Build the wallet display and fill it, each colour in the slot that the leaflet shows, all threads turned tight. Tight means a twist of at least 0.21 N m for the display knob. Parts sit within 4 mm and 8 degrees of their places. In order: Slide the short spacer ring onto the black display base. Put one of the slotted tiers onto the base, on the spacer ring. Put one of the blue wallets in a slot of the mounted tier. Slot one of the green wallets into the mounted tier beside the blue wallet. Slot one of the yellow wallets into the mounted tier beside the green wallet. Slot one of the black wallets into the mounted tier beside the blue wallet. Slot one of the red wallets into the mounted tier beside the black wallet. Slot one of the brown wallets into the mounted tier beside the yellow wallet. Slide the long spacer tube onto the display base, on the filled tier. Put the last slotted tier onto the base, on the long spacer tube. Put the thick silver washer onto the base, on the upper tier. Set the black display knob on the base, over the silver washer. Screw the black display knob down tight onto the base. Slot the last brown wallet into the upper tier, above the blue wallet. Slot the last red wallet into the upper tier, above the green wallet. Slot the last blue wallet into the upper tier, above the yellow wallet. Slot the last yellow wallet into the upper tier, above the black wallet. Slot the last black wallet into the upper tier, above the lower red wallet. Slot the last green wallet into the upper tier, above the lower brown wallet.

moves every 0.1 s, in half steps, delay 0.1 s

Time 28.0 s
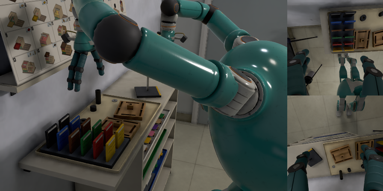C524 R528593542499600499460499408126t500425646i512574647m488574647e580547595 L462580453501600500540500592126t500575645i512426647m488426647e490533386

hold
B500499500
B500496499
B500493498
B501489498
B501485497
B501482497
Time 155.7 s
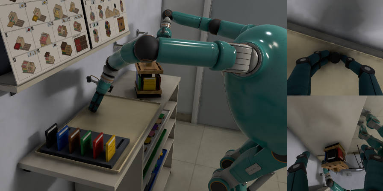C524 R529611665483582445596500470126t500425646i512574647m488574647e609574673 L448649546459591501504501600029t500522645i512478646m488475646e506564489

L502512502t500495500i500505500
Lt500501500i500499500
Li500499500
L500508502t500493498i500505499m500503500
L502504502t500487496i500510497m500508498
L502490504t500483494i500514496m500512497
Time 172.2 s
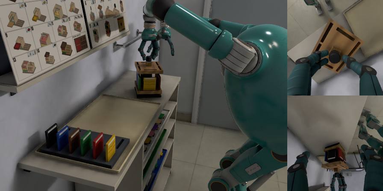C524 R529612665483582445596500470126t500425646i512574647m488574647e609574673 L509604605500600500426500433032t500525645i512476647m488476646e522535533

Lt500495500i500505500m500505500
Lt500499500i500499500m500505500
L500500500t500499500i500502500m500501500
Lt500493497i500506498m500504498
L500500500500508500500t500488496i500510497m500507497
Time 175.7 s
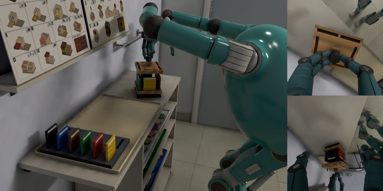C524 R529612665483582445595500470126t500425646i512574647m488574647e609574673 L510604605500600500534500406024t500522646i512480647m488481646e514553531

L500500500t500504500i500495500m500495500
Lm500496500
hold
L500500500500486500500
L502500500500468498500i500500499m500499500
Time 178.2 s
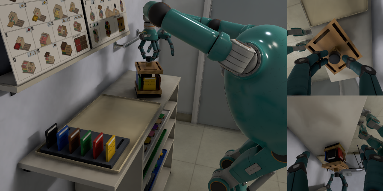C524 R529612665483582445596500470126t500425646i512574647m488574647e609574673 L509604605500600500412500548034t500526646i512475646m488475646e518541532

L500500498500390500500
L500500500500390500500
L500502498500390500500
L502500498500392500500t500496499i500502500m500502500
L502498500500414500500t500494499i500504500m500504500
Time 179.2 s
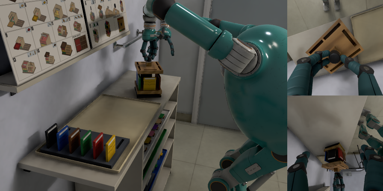C524 R529612665483582445596500470126t500425646i512574647m488574647e609574673 L509604605500600500440500420025t500522646i512479646m488480647e522534533

Lt500493498i500503499m500502499
L500500500500514500500t500489497i500506498m500505498
L500500500500532500500t500491498i500505499e500500500
L500500500500562500500t500491497i500506498m500506498
L500500502500592500500t500490497i500507498m500507498
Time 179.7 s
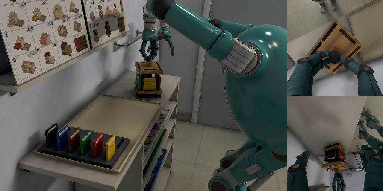C524 R529611665483582445596500470126t500425646i512574647m488574647e609574673 L509604605500600500427500432022t500520645i512480646m488481646e522534533

L500500502500608500500t500489496i500508498m500508498
L502500502500610500500t500488495i500509497m500509497
L502500500500610500500t500486495i500510497m500510497
L502500500500612500500
L502500500500612500500i500510497e494512498
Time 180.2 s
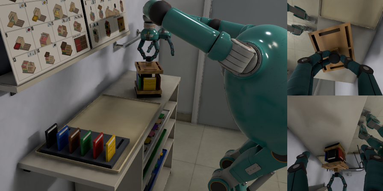C524 R529612665483582445596500470126t500425646i512574647m488574647e609574673 L509604605500600500403500525021t500519645i512481646m488482646e519539532

L502500500500610500500
L502500500500610500500
L500500498500610500500
L500500498500610502500
L500500498500610502500
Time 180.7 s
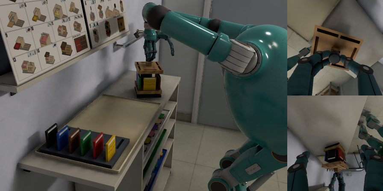C524 R529612665483582445596500470126t500425646i512574647m488574647e609574673 L510604605500600500473500596021t500519645i512481646m488482646e517544532

L500500498500610500500e496508500
L500500498500610500500
L500500498500610500500
L498500498500610500500
L498500500500610502500
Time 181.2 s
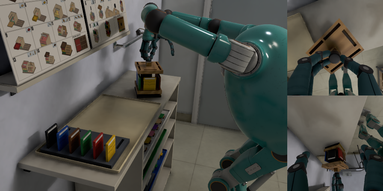C524 R529612665483582445595500470126t500425646i512574647m488574647e609574673 L510604605500600500569500572021t500519645i512481646m488482646e516547531

L498500498500610502500
L498500498500610502500
L498500500500610500500e498508502
L498500500500610500500
L498500500500610500500
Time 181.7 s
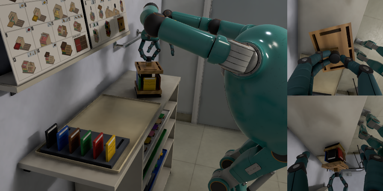C524 R529612665483582445596500470126t500425646i512574647m488574647e609574673 L510604605500600500597500478021t500519645i512481646m488482646e514550531

L498500500500610502500
L498500500500608502500t500488495i500509497m500508497
L498500500500588500500t500495498i500504499m500503499
L498500502500560500500t500501500i500499500m500499500e500500498
L500500500500532500500t500502500i500498500m500498500
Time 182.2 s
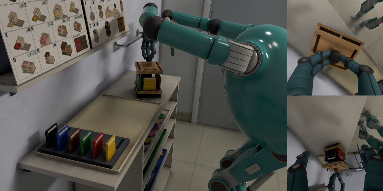C524 R529612665483582445596500470126t500425646i512574647m488574647e609574673 L510604605500600500541500409022t500520645i512481646m488481646e514554531

L500500500t500502500i500497500m500497500
Lt500503500i500496500m500496500
Lt500503500
L500500500500498500500i500498500m500497500
L500500500500486500500t500502500
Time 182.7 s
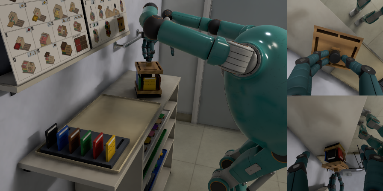C524 R529612665483582445596500470126t500425646i512574647m488574647e609575673 L510604605500600500533500406031t500524645i512476646m488477646e514553531

L502500500500468500500
L502500500500438500500m500499500
L500500500500408500500
L500500500500394500500
L500500500500390500500e504486498
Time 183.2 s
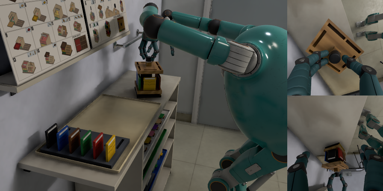C524 R529612665483582445596500470126t500425646i512574647m488574647e609575673 L510604605500600500578500437033t500526645i512476646m488475646e514552531

L500500502500390500500i500499500
L502498502502390500500
L502502500500390498500
L500498502500390500500
L500500502500388500500e506484502
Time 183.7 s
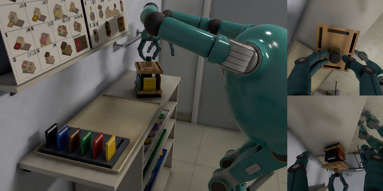C524 R529612665483582445595500470126t500425646i512574647m488574647e609574673 L510604605500600500594500535034t500526645i512475646m488475646e515549531

L500502502500388500500
L498500500500390500500
L498502500500390500500
L498500500500390500500e508480500
L500498500500390500500
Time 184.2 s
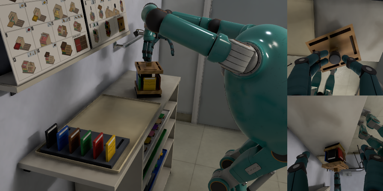C524 R529612665483582445595500470126t500425646i512574647m488574647e609574673 L510605605500600500517500599034t500526645i512475646m488475646e516546531

L500498500502390500500
L500500500502390500500
L498502500500390498500
L500500500500390498500
L500500498500390500500
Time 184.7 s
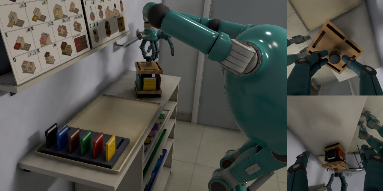C524 R529612665483582445596500470126t500425646i512574647m488574647e609574673 L509605605500600500431500572034t500526645i512475646m488475646e518542531

L500500498500390500500e510478500
L500498500500390500500
L500500500500390498500
L500502498500390498500
L500500498500392500500t500498500i500502500m500502500
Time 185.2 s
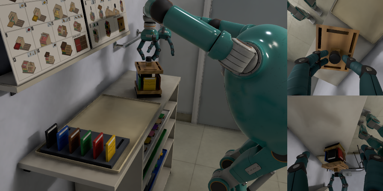C524 R529612665483582445595500470126t500425646i512574647m488574647e609574673 L509605605500600500406500467034t500526645i512475646m488475646e520537532

L502500500500414500500t500495500i500505500m500504500
L502500500500442500500m500504500
L500500500500468500500t500495500i500505500m500504500
Lt500501500i500505500m500504500
Lt500501500i500505500m500504500
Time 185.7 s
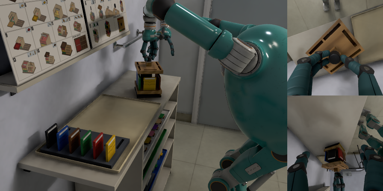C524 R529612665483582445596500470126t500425646i512574647m488574647e609574673 L510605605500600500440500420025t500521646i512480647m488479646e522534532

Lt500496499i500501500m500501500
L498500500500502500500t500490497i500505498m500505498
L498500498500514500500t500485495i500509497m500509497
L500500500500532500500t500484494i500512495m500511496
L500500500500564500500m500512496
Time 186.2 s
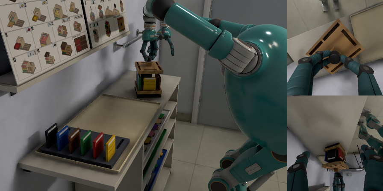C524 R529612665483582445596500470126t500425646i512574647m488574647e609574673 L509605605500600500434500425022t500520645i512481647m488481646e522535532

L500498502500592500500t500489496i500510497m500509497e494512502
L500498502500606500500t500490497i500508498m500508498
L500498502500610500500t500489496i500509497
L500500500500610500500t500487496i500510497m500510497
L500500502500610500500t500486495i500512496m500511496
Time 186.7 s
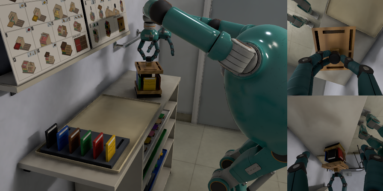C524 R529612665483582445596500470126t500425646i512574647m488574647e609574673 L509605605500600500400500494022t500520645i512481647m488481646e519539532

L500500502500610502500t500487495i500510496m500510496
L500498502500610502500t500486495i500511496m500511496e496510500
L500498500500610500500t500485495i500512496
L502498500500610500500t500487495i500511496
L502500500500610500500t500485494i500512496
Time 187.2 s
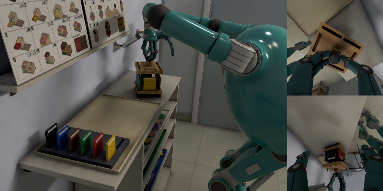C524 R529612665483582445596500470126t500425646i512574647m488574647e609574673 L509605605500600500453500588021t500520645i512482646m488481646e517543532

L502500500500610500500t500489496i500509497m500509497
L502498500500610500500t500488496e496510500
L502498500500610500500t500489496
L502500500500610502500t500488496
L500500500500612502500t500487495i500511496m500510496
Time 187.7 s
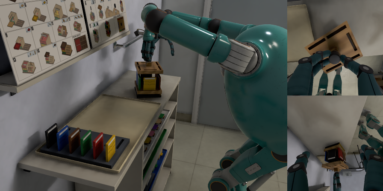C524 R529612665483582445596500470126t500425646i512574647m488574647e609574673 L510605605500600500552500585021t500520645i512482646m488481646e516547531

L500498498500610500500t500488496i500510497m500509497
L500498498500610500500t500487495i500511496m500510496e498504500
L500500498500610500500t500490496i500508497m500508497
L500498498500610500500t500488496i500509497m500509497
L500498498500610500500t500489496
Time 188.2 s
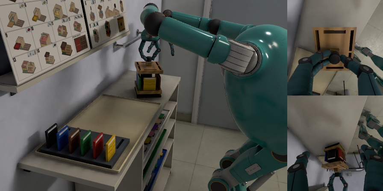C524 R529612665483582445596500470126t500425646i512574647m488574647e609574673 L510605605500600500600500498022t500520645i512482646m488481646e515550531

L500500498500610502500t500487495i500510496
L498500498500610502500t500486494i500511496m500511496
L498498500500610500500t500487495i500510496m500510497
L498498500500588500500t500495499i500504499m500504499
L498498500500558500500t500501500i500499500m500499500
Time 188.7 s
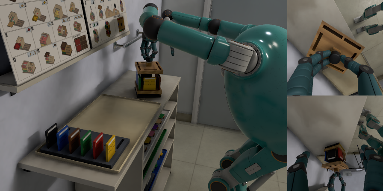C524 R529612665483582445596500470126t500425646i512574647m488574647e609574673 L510605605501600500551500414021t500520645i512482646m488481646e514553531

L500498500500530500500t500502500i500498500m500498500
L500500500t500503500i500497500m500497500
L500500500500502500500t500503500i500496500m500496500
Lt500503500
Li500497500
L502502500500492500500m500498500
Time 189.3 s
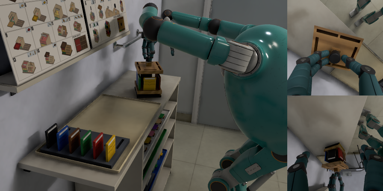C524 R529612665483582445596500470126t500425646i512574647m488574647e609574673 L510605605501600500533500406031t500525646i512477647m488477646e514554531

L502500500500476500500e502488496
L500500500500450500500
L500498500500416500500
L500500500500394500500
L500500502500388500500
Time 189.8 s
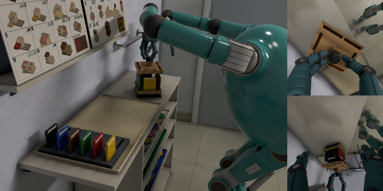C524 R529612665483582445596500470126t500425646i512574647m488574647e609574673 L510605605500600500566500425034t500526646i512475647m488475646e514552531

L500502502500388500500
L500500502500386500500
L500500500500386500500e506484500
L500500500500386500500
L500498500502386500500
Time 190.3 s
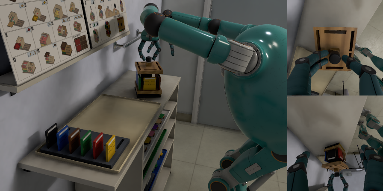C524 R529612665483582445596500470126t500425646i512574647m488574647e609574673 L510605605500600500598500521034t500526646i512475647m488475646e515549531

L500498502502386500500
L498500500500386498500
L498502502500386498500
L500500500500386500500e506484502
L500500500500386500500
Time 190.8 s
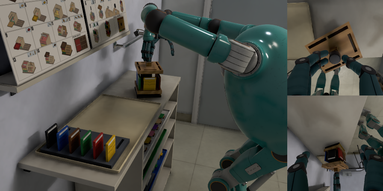C524 R529612665483582445596500470126t500425646i512574647m488574647e609574673 L510605605500600500528500596034t500526646i512475647m488475646e516547531

L500500500500400500500t500494500i500505500m500505500
L498500500500428500500
L500498500500458500500t500494500i500505500m500505500
L500500500500482500500t500499500i500505500m500505500
Li500501500m500505500e502496502
